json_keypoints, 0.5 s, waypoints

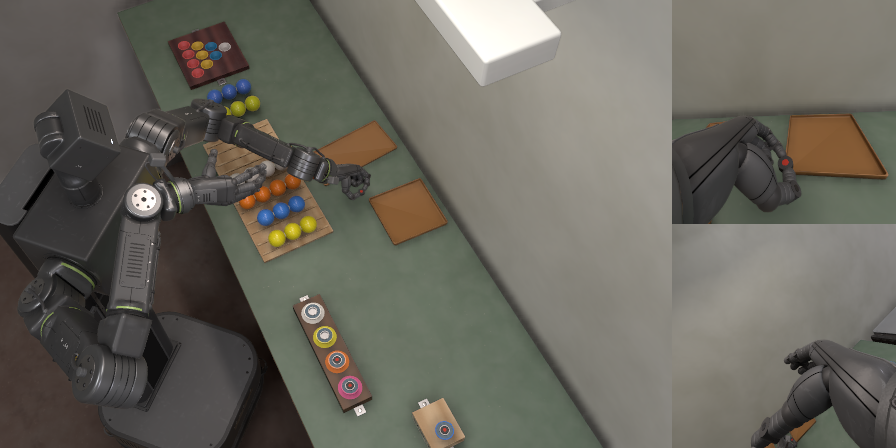R 346 113 585, 2 96 -28, 100 -3 -4, 81, tips 13 -10 103, 18 89 104, 3 90 105, -11 90 102, -24 88 86. L 473 446 71, 51 -19 -84, -35 -94 0, 7, tips 15 -25 91, 15 -51 92, 5 -37 56, -9 -35 50, -18 -34 45. Base. Camera 844 -605 1729, -21 48 -85, 94 34 -3
{"right": {"points": [343.2, -2.4, 618.5, 295.4, 114.6, 587.4, 395.8, 111.2, 583.1], "thumb": [12.5, -10.3, 103.3], "index": [17.8, 89.0, 104.3], "middle": [3.3, 89.6, 105.3], "ring": [-10.6, 89.9, 102.2], "little": [-23.6, 87.9, 85.8]}, "left": {"points": [412.4, 468.6, 172.0, 468.8, 433.8, 71.1, 478.1, 458.8, 71.1], "thumb": [15.0, -24.6, 90.6], "index": [15.3, -50.9, 91.7], "middle": [5.3, -36.9, 55.7], "ring": [-8.6, -35.2, 49.9], "little": [-17.8, -33.6, 45.0]}, "base": [0.0, 0.0, 0.000]}

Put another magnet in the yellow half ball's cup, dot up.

{"right": {"points": [343.2, -2.4, 618.2, 295.4, 114.6, 587.1, 395.8, 111.2, 582.9]}, "left": {"points": [460.1, 303.5, 168.9, 484.4, 241.7, 68.3, 504.0, 253.9, 68.1], "thumb": [14.2, -26.7, 89.6], "index": [15.2, -47.9, 90.6], "middle": [5.3, -36.9, 55.6], "ring": [-8.8, -35.4, 49.7], "little": [-17.4, -33.6, 44.9]}, "base": [-0.1, 0.0, 0.000]}
